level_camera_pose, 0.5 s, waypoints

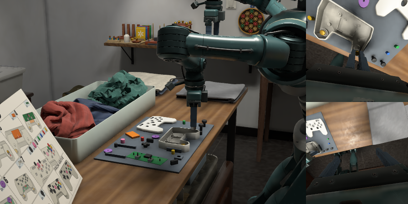R 238 251 1707, 0 100 0, 37 0 93, 110. L 137 488 1375, 0 100 0, 11 0 99, 12. Base. Camera 1381, 0 29 96, 100 1 0
R560563677500600500537500593110 L534622594500600500511500599012 B500500500

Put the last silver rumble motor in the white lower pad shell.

L534625594500600500511500599000
